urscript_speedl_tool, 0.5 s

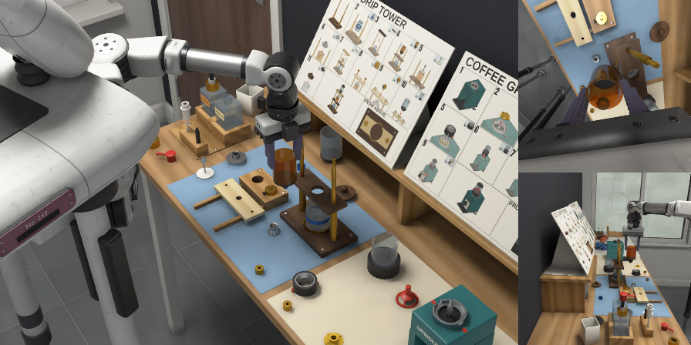R -3 1106 1429, -1 100 0, 90 0 44, 53. Camera 1329, -3 62 78, 100 5 0

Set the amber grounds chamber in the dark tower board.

speedl(in_tool([-0.040, 0.124, 0.018, -0.02, 0.00, -0.19]), a=5)
rq_move(141)
